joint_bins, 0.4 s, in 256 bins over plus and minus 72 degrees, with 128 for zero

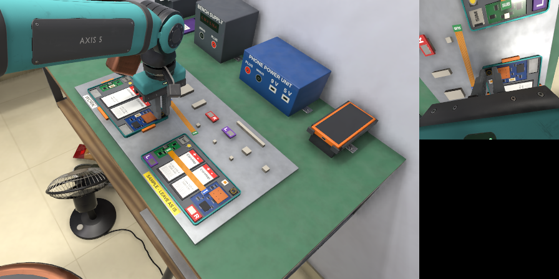R joints -36 2 109 0 68 -71, 543 352 28, 0 0 -100, -95 -30 0, 14. Camera 409 -185 561, 30 59 -75, 93 -37 8

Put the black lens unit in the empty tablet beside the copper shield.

128 128 127 128 130 128 66
